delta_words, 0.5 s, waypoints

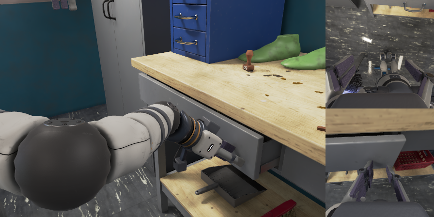R 150 377 532, 70 64 33, 43 0 -91, 35. L -288 41 831, 0 100 0, 56 0 -83, 120. Camera 1152, -2 41 91, 100 5 0

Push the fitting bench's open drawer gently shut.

R right 41 down 6 away 24 tipaway 4 cw 1 tipright 7 L right 0 tipaway 0
